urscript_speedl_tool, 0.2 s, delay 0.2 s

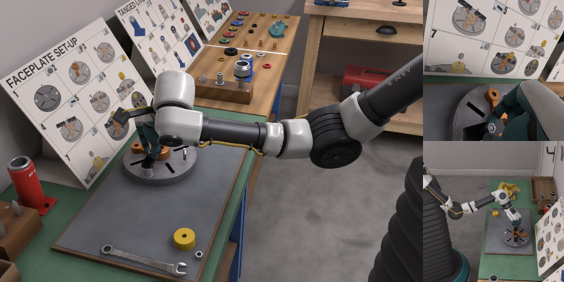R -140 546 717, -1 100 0, -55 0 83, 4, tips 12 34 124, 17 60 126, 6 45 62, -10 43 56, -22 42 51. Base. Camera 633, 0 58 81, 100 0 0

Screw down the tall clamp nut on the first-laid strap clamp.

speedl(in_tool([0.000, 0.000, 0.000, 0.00, 0.00, 0.00]), a=5)
rq_move(155)
set_thumb([0.002, -0.005, 0.000])
set_index([-0.001, 0.037, -0.006])
set_middle([0.000, -0.010, 0.037])
set_ring([0.001, -0.005, 0.015])
set_little([0.005, -0.006, 0.021])
set_base([0.000, 0.000, 0.00])
